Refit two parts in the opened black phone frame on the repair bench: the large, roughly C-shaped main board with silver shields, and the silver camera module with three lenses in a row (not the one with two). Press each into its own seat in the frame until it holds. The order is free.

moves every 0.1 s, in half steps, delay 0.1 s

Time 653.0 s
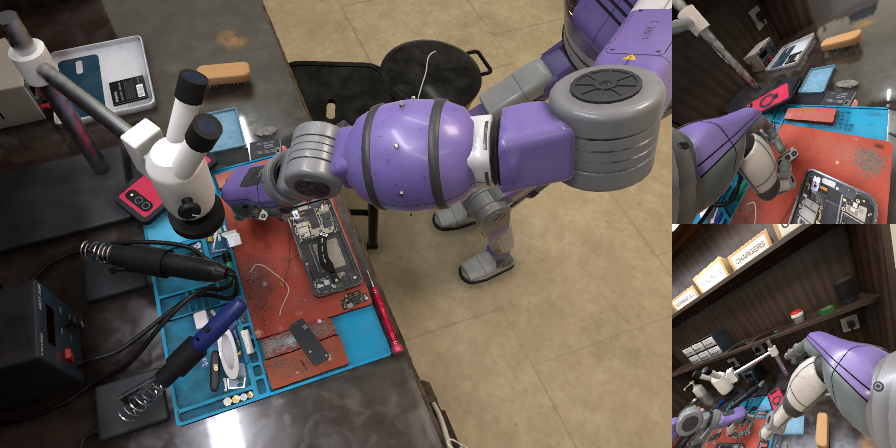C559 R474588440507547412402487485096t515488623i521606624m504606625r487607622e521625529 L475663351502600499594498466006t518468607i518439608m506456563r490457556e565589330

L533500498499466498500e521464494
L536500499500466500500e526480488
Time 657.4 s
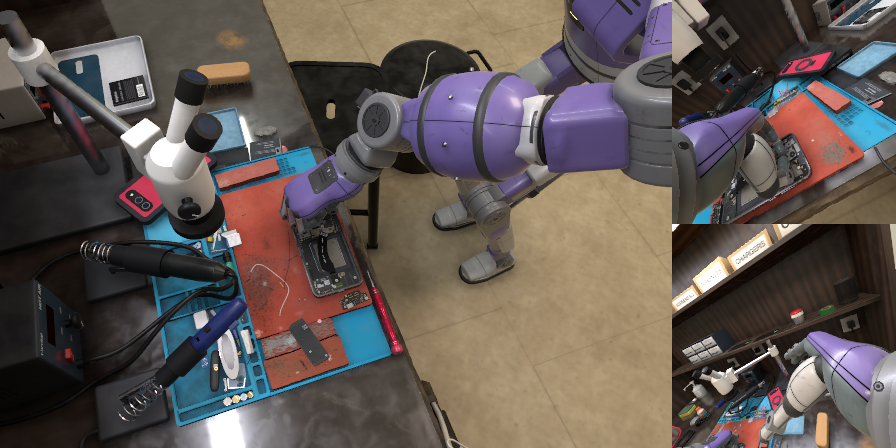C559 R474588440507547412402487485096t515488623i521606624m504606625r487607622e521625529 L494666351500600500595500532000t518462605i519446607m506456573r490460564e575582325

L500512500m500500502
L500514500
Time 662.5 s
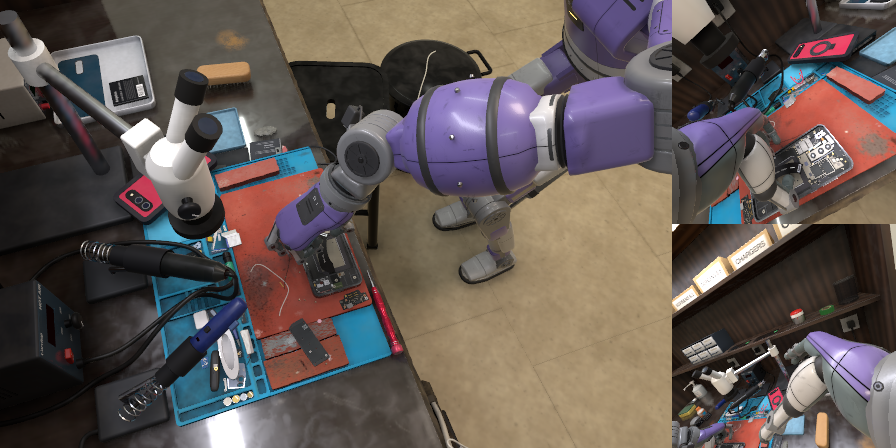C559 R474588440507547412402487485096t515488623i521606624m504606625r487607622e521625529 L494663338515599505594484531034t515487609i515420611m506456574r490460566e576578326

L500512500
L500504500
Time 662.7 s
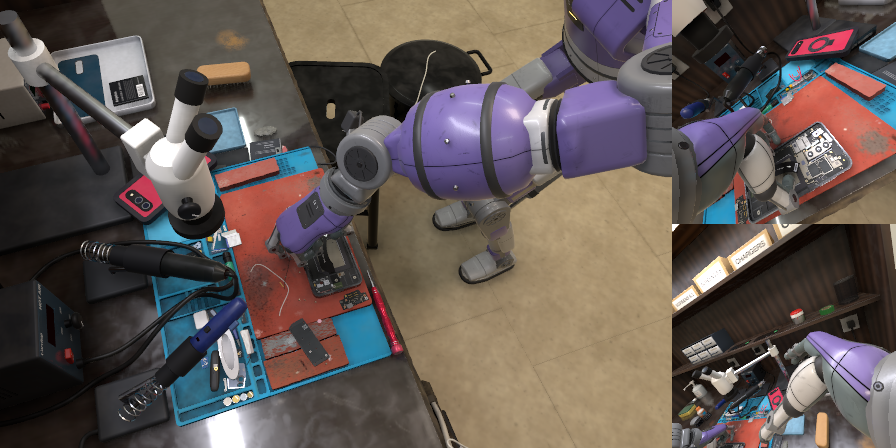C559 R474588440507547412402487485096t515488623i521606624m504606625r487607622e521625529 L494666339515599505594484531034t515487609i515420611m506456574r490460566e575579326

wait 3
L500502500
hold
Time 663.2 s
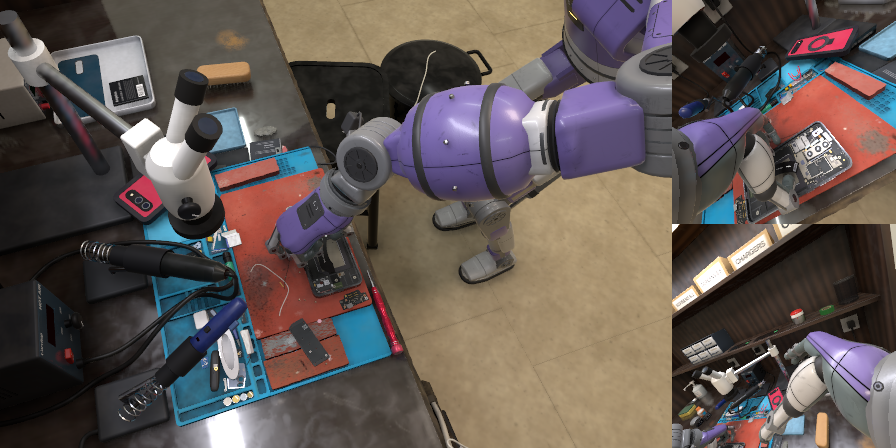C559 R474587440507547412402487485096t515488623i521606624m504606625r487607622e521625529 L494666339515599505594484531034t515487609i515420611m506456574r490460566e575579326

L500502500
L497502499i500500499
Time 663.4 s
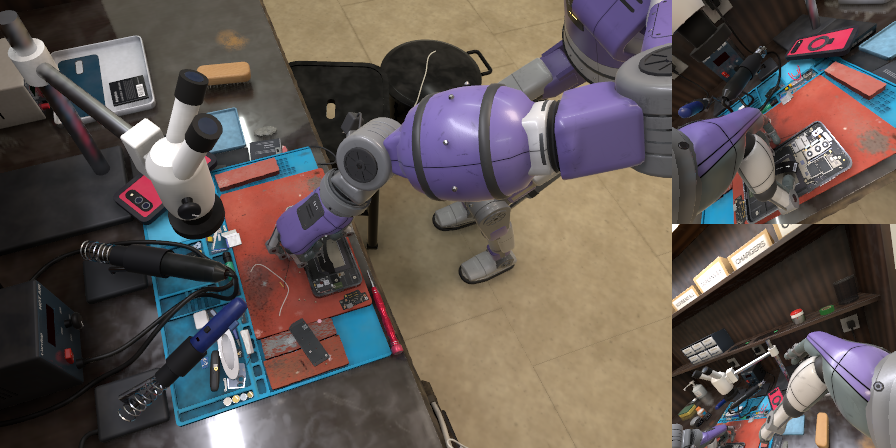C559 R474587440507547412402487485096t515488623i521606624m504606625r487607622e521625529 L494666339515599505594484531034t515487609i515420611m506456574r490460566e575580326

L493502498
L486502497
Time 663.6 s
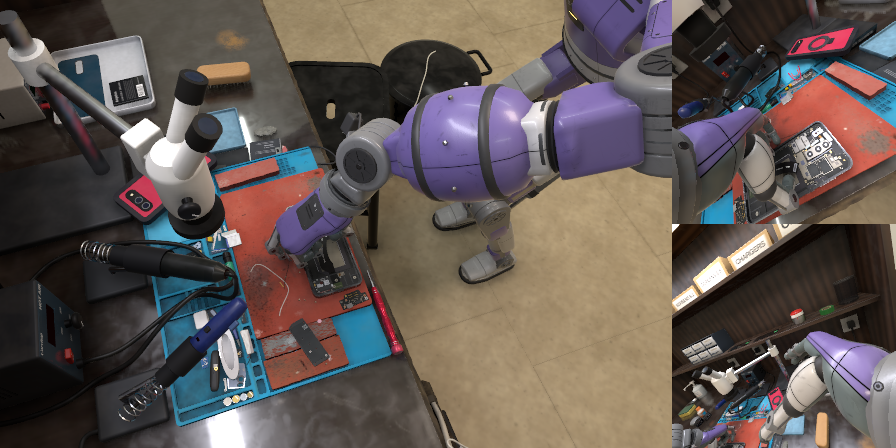C559 R474587440507547412402487485096t515488623i521606624m504606625r487607622e521625529 L494666338515599505594484531034t515487609i515420610m506456574r490460566e575580326

L480502497
L480502497
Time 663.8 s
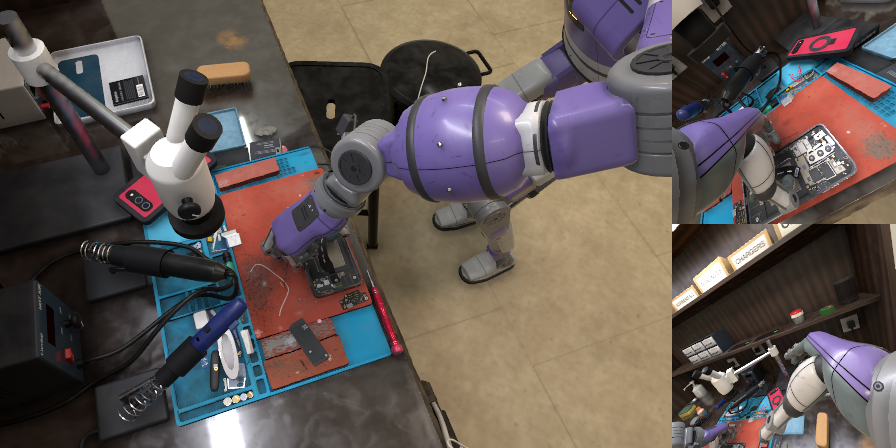C559 R474588440507547412402487485096t515488623i521606624m504606625r487607622e521625529 L492666338515599505594484531034t515487609i515420610m506456574r490460566e573580327

L482502498i500499501
L487502499
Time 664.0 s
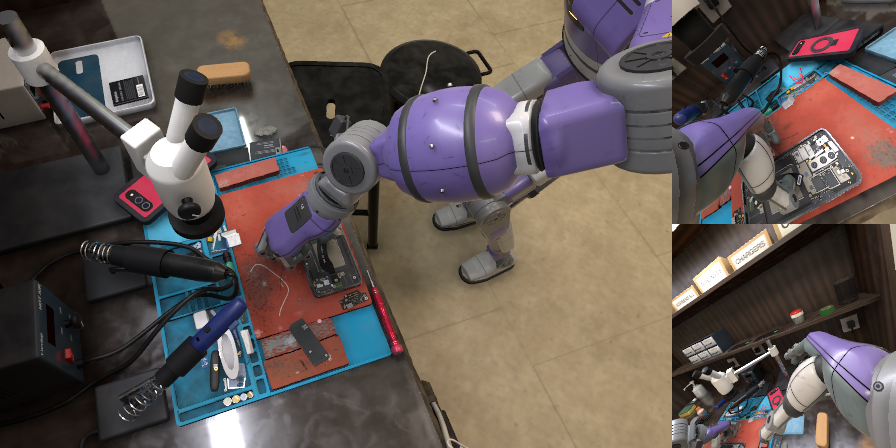C559 R474587440507547412402487485096t515488623i521606624m504606625r487607622e521625529 L490666338515599505594484531033t515487609i515421609m506456574r490460566e572580328

L493502498
hold
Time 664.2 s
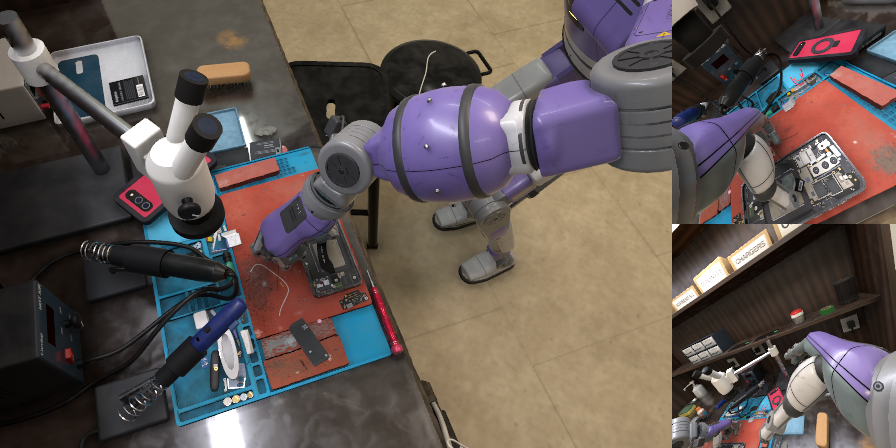C559 R474587440507547412402487485096t515488623i521606624m504606625r487607622e521625529 L489666338515599505594484531033t515487609i516422610m506456574r490460566e570581328

Li499497501
Li499496501
L500492500
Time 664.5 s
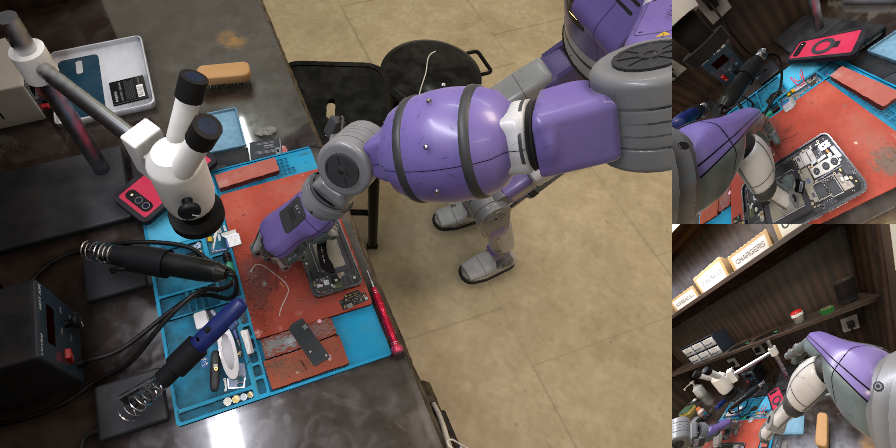C559 R474587440507547412402487485096t515488623i521606624m504606625r487607622e521625529 L489666337515599505594484531033t515487609i515422610m506456574r490460566e570581328

L502478499
L510462505497500503500i500499500
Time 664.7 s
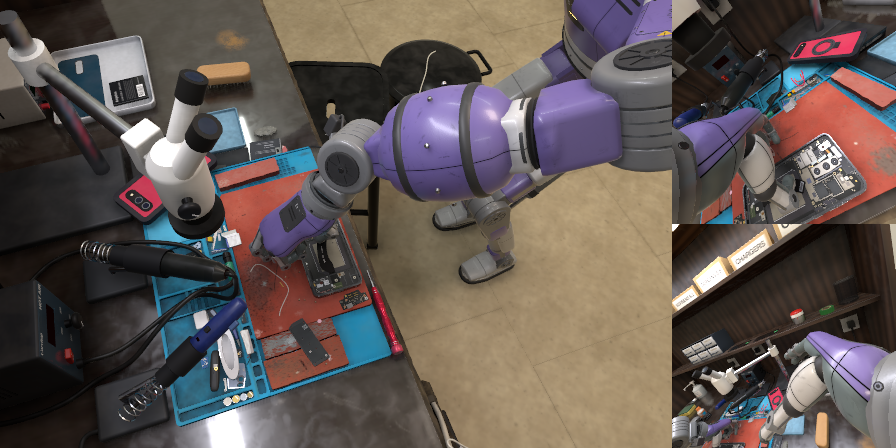C559 R474588440507547412402487485096t515488623i521606624m504606625r487607622e521625529 L489665337515599505594484531035t515487609i515418611m506456574r490460566e570581328

L523446511495500510500i500501500
L533446513492500518500
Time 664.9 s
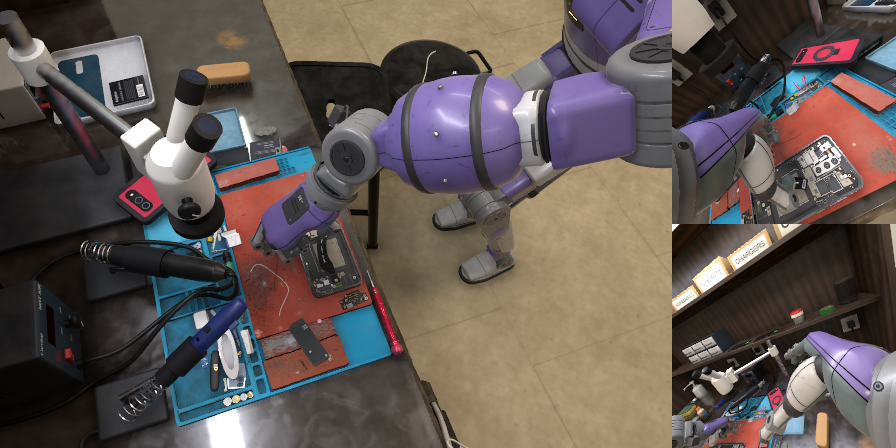C559 R474588440507547412402487485096t515488623i521606624m504606625r487607622e521625529 L490660338513599504594487531035t515487609i515418611m506456574r490460566e572578328

L537458514488500524500i500502500
L538466516487500528500
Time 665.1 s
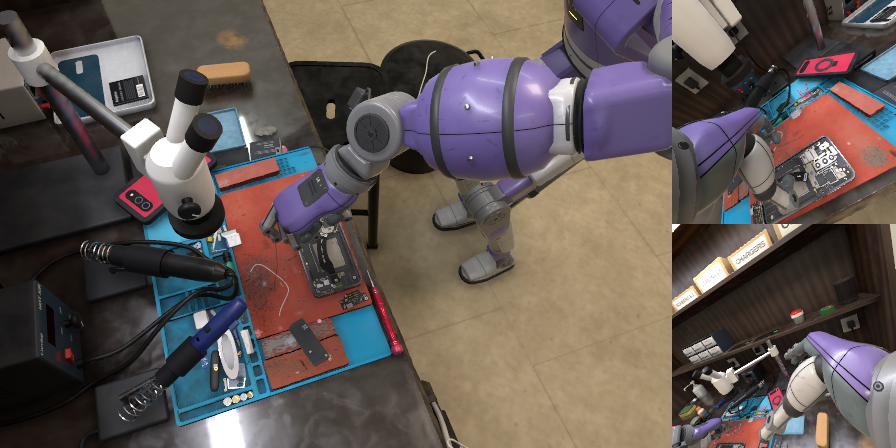C559 R474587440507547412402487485096t515488623i521606624m504606625r487607622e521625529 L494655339505600500595496532034t515487609i515419611m506456574r490460566e579575326

L539468518488502532500
L539470518487502533500
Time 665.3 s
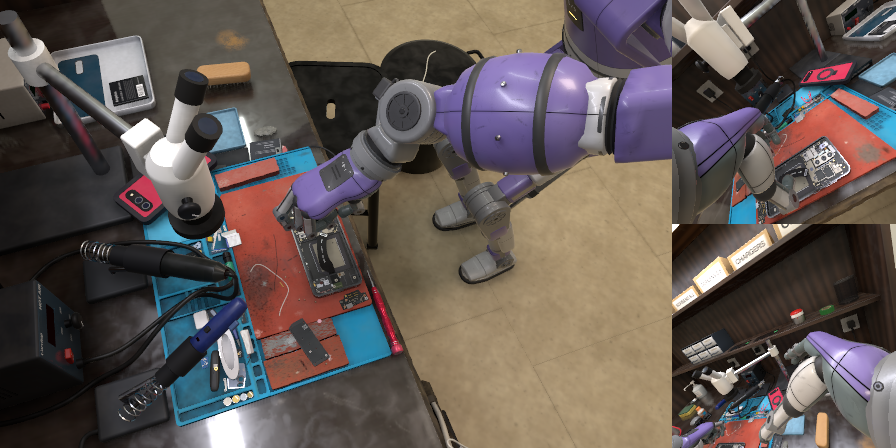C559 R474588440507547412402487485096t515488623i521606624m504606625r487607622e521625529 L498651341493600495595509531034t515487609i515420611m506456574r490460566e586574323

L539470518486500531500
L539472518486500531500
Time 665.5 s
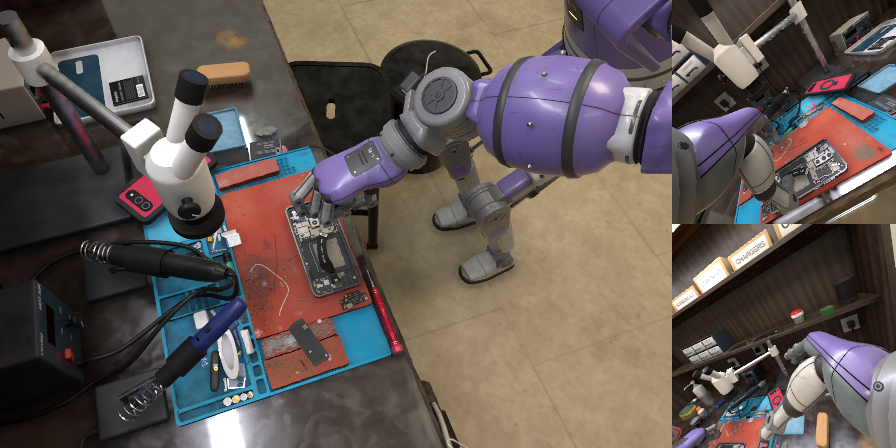C559 R474587440507547412402487485096t515488623i521606624m504606625r487607622e521625529 L502647343480597490593522530034t515487609i515420611m506456574r490460566e593577320

L536472517486500531500
L533474513487500528500
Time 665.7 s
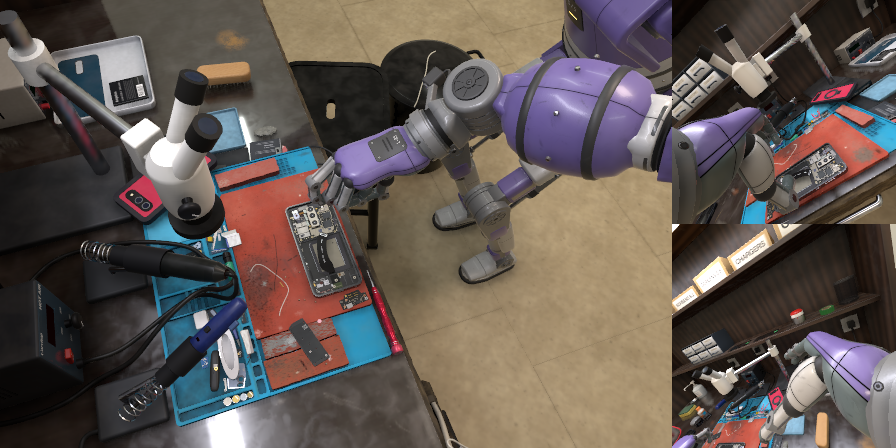C559 R474588440507547412402487485096t515488623i521606624m504606625r487607622e521625529 L505644345468594485589535529034t515487609i515420611m506456574r490460566e599581318

L525480510491500521500
L517490506494500513500
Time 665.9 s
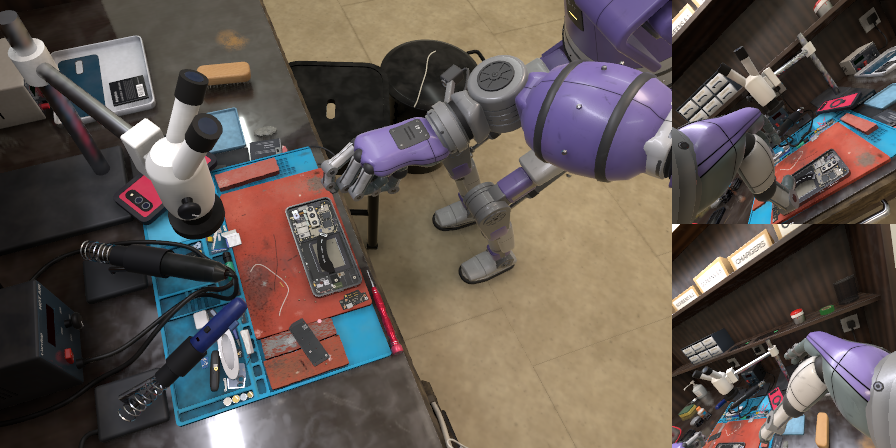C559 R474587440507547412402487485096t515488623i521606624m504606625r487607622e521625529 L508641346459589481585545527034t515487609i515420611m506456574r490460566e604584317

L508496504
L503500501499500503500
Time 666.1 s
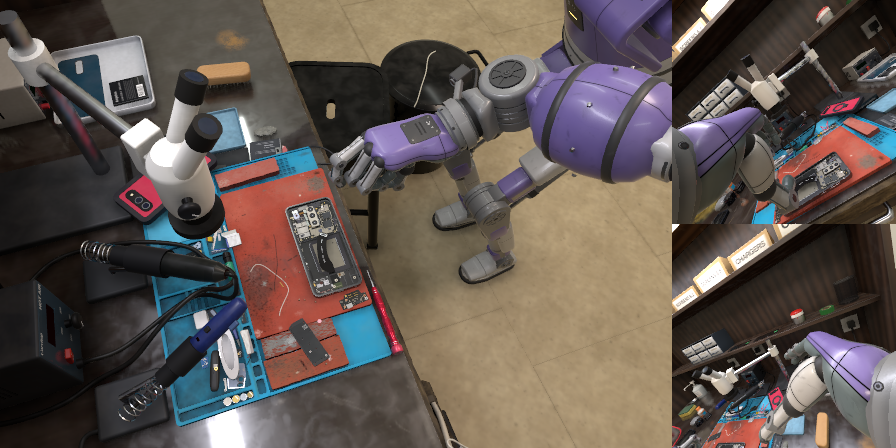C559 R474587440507547412402487485096t515488623i521606624m504606625r487607622e521625529 L510640347455587479583549526034t515487609i515420611m506456574r490460566e607586316

hold
hold
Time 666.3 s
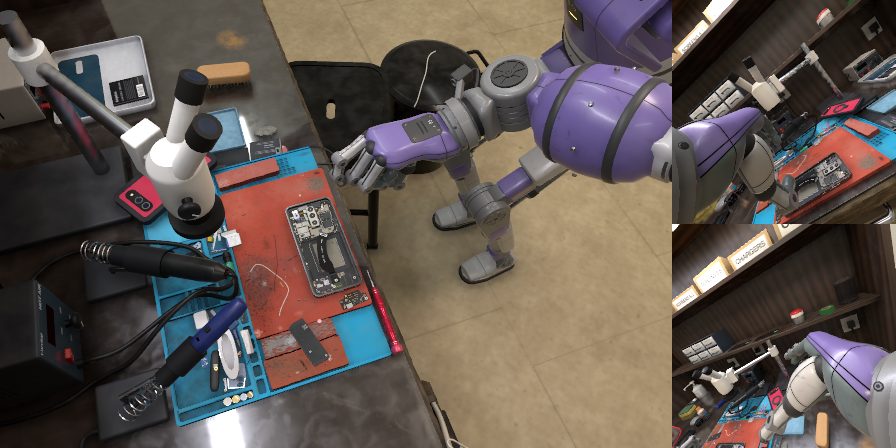C559 R474588440507547412402487485096t515488623i521606624m504606625r487607622e521625529 L510639347455587479583550526034t515487609i515420611m506456574r490460566e607587316

hold
hold
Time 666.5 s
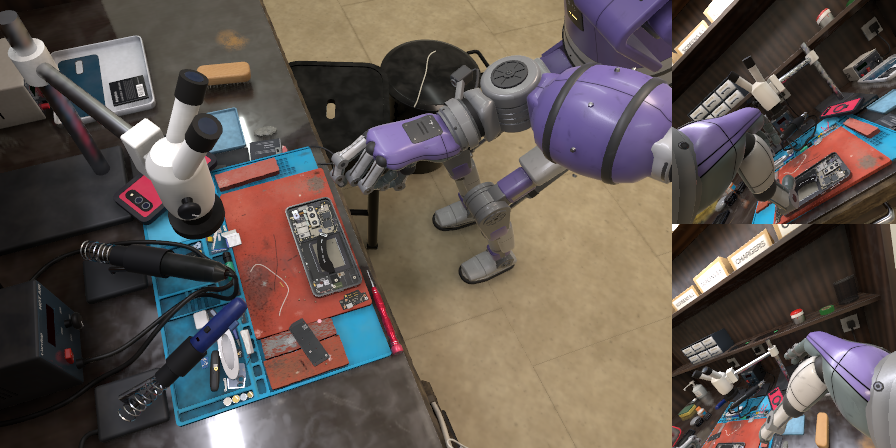C559 R474587440507547412402487485096t515488623i521606624m504606625r487607622e521625529 L510640347455587479583550526034t515487609i515420611m506456574r490460566e607587316

hold
hold
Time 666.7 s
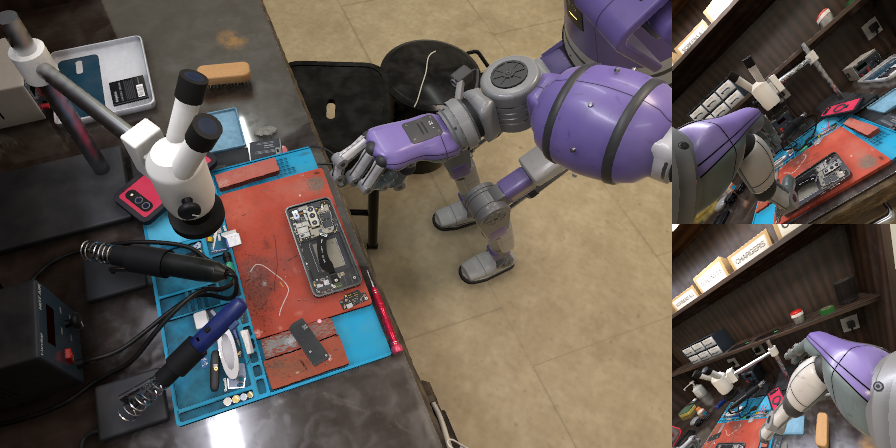C559 R474587440507547412402487485096t515488623i521606624m504606625r487607622e521625529 L510640347455587479583550526034t515487609i515420611m506456574r490460566e607587316

hold
hold
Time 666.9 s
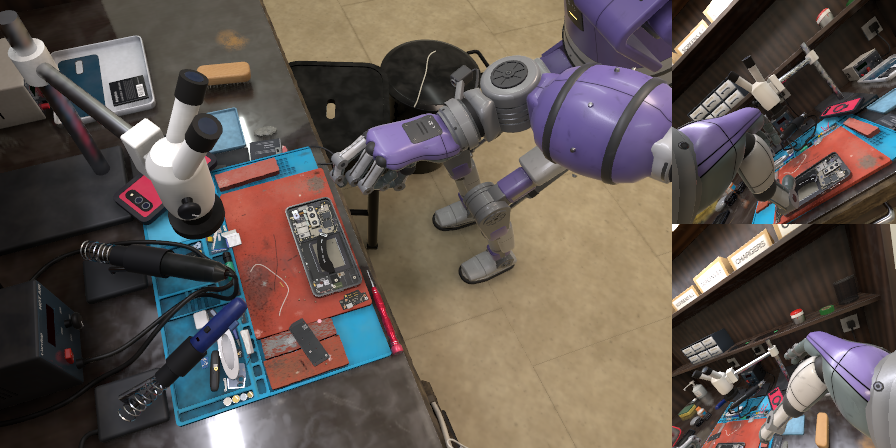C559 R474587440507547412402487485096t515488623i521606624m504606625r487607622e521625529 L510640347455587479583550526034t515487609i515420611m506456574r490460566e607587316

hold
hold
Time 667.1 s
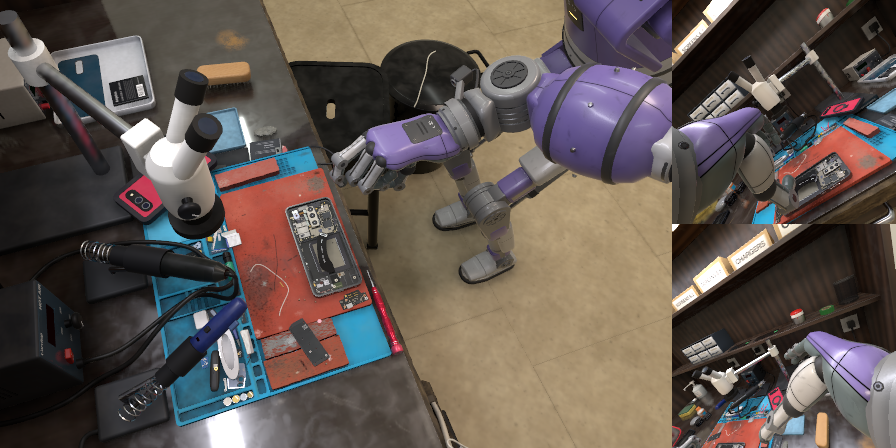C559 R474587440507547412402487485096t515488623i521606624m504606625r487607622e521625529 L510640347455587479583550526034t515487609i515420611m506456574r490460566e607587316

done
